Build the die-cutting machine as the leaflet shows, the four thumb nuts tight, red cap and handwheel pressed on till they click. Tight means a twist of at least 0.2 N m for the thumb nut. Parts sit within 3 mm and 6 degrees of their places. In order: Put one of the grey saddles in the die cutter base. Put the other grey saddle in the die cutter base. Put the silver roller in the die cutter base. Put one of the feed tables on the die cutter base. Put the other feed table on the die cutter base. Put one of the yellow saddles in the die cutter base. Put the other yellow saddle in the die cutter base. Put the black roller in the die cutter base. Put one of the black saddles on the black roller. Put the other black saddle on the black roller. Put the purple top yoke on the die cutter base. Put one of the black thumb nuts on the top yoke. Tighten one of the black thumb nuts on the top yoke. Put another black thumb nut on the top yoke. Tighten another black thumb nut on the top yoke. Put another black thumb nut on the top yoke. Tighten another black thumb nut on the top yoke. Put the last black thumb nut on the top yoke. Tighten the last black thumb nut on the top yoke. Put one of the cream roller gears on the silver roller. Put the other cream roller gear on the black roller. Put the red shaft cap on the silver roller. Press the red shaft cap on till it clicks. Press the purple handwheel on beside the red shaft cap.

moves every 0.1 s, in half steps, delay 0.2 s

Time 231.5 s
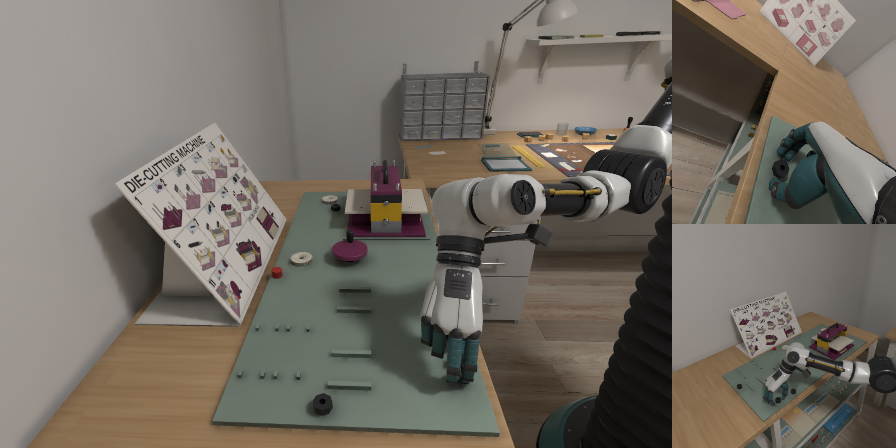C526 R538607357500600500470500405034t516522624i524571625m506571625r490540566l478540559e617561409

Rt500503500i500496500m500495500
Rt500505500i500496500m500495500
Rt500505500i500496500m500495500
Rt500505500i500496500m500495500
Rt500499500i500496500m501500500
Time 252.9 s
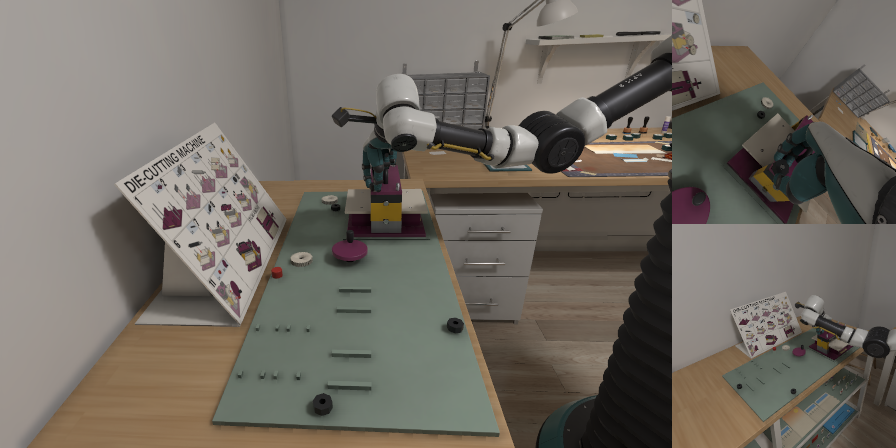C526 R517578461499600500485500599014t512531623i525560625m504561625r490543555l478542551e599551439

hold
R505494497498524499500
R505494497498550499500
R505494497500554500500
R505494497500534500500
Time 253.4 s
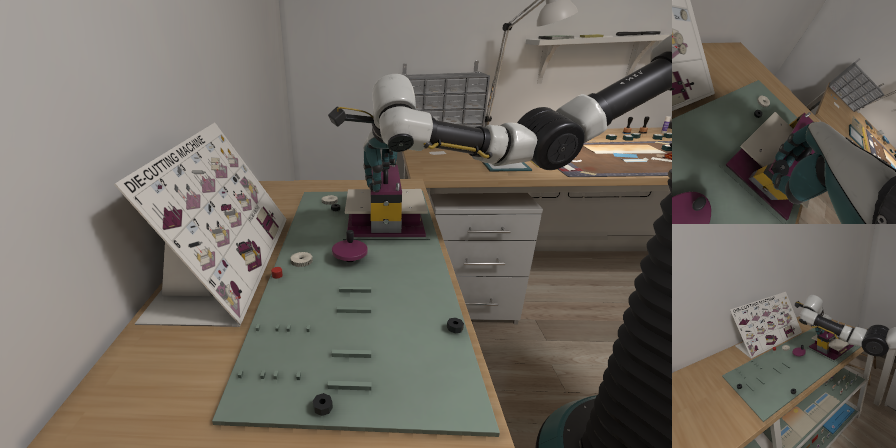C526 R517578461500600500501500600015t513531624i522561625m504561625r490543555l478542551e596546437

hold
hold
R505494497500502500500
hold
hold
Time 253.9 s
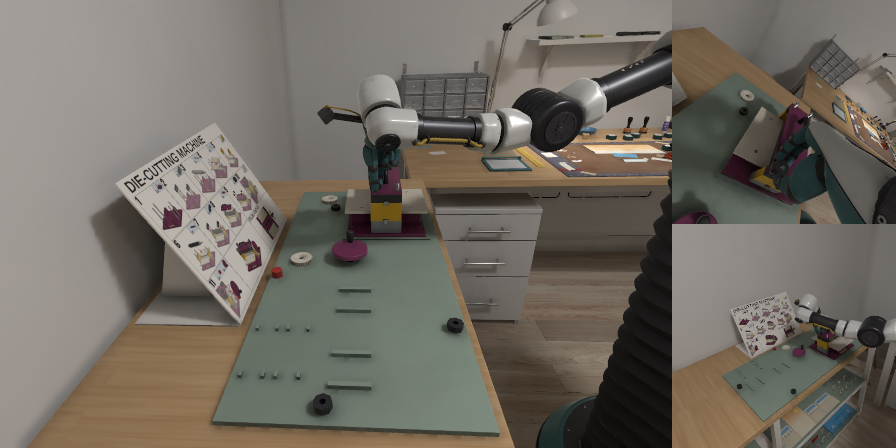C526 R517578461500600500516500599016t512530624i522561625m504561625r490543555l478542551e594539435

hold
Rt509525491i499484494m501487494
Rt503508499i500495499m501496499
Rt500499500i499501500m500501500
Rt500497500i499504500m499503500
Rt501495499i499505499m499504499r500500501
Rt502494500i500506499m500506499r500499502l500499501
Rt502497500i501505499m501505499r500498506l501498505
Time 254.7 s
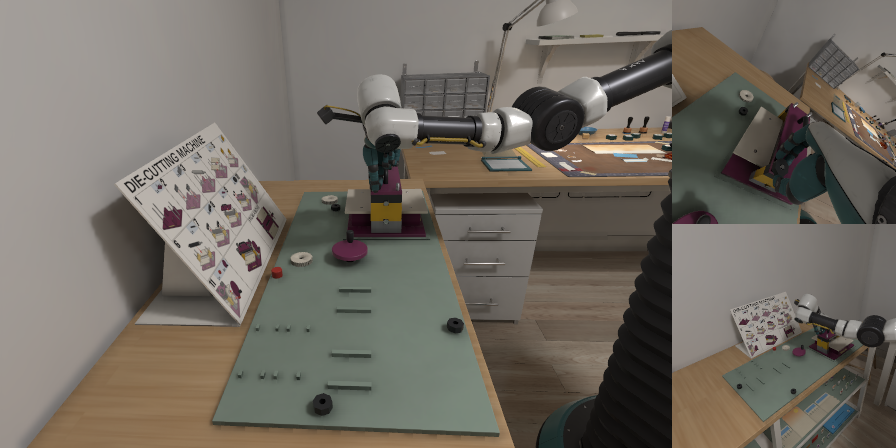C526 R517577461500600500516500599023t512527624i522566626m504565626r490543556l478542551e594539435

Rt502499501i501502500m502503500r500499504l500498504
R503498500500494500500r500499506l501499506
R503496500500472500500r500499505
R506496499500450500500i501499500m500499500l501499504
R506496499500436500500r500500502l500500502
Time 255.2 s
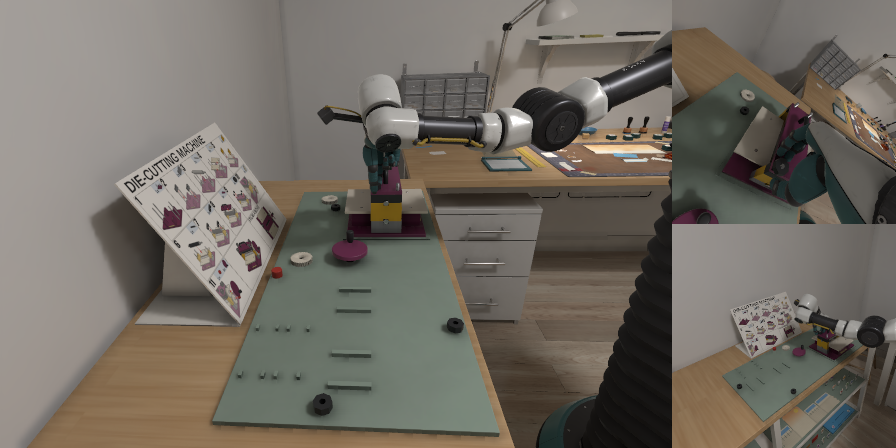C526 R517577460500600500508500600031t515524625i523570625m506570625r490540564l479540558e595542436

R506496499500424500500l500500501
R503496500500414500500
R503498500500408500500
R503496500499420502500
R504496498499454502500
